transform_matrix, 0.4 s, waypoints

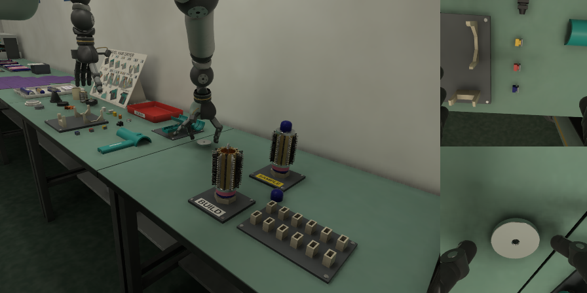R 623 29 35, 16 10 -98, -50 87 1, 73, tips 0 -46 145, 23 102 129, 0 44 147, -23 102 130. L 402 437 182, 0 0 -100, 0 -100 0, 126, tips 0 76 145, 23 -74 147, 0 -74 147, -23 -74 147. Base. Camera -48 -697 404, 67 64 -38, 70 -71 4
right matrix: -0.852 -0.499 0.159 0.623 -0.488 0.867 0.103 0.029 -0.189 0.010 -0.982 0.035; gripper: 0.073; thumb: 0.000 -0.046 0.145; index: 0.023 0.102 0.129; middle: 0.000 0.044 0.147; ring: -0.023 0.102 0.130
left matrix: 1.000 0.000 -0.002 0.402 0.000 -1.000 -0.002 0.437 -0.002 0.002 -1.000 0.182; gripper: 0.126; thumb: 0.000 0.076 0.145; index: 0.023 -0.074 0.147; middle: 0.000 -0.074 0.147; ring: -0.023 -0.074 0.147
base: 0.000 0.000 0.000

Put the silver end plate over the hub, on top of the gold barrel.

right matrix: -0.852 -0.498 0.161 0.629 -0.488 0.867 0.102 0.036 -0.191 0.008 -0.982 0.016; gripper: 0.065; thumb: 0.000 -0.042 0.144; index: 0.023 0.102 0.130; middle: 0.000 0.037 0.146; ring: -0.023 0.103 0.129
left matrix: 1.000 0.000 -0.001 0.402 0.000 -1.000 -0.001 0.438 -0.001 0.001 -1.000 0.182
